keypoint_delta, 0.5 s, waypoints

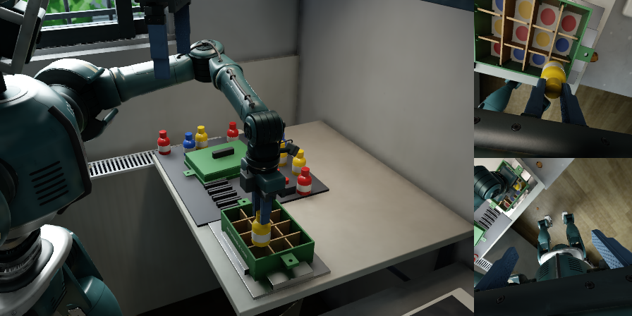R -94 187 629, 0 100 0, -13 0 -99, 110. L 49 576 766, 0 100 1, 44 1 -90, 23. Base. Camera 1597, 0 49 87, 100 1 0

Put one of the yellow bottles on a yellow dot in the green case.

R500500501 L500509489497499504502499495 B500500500
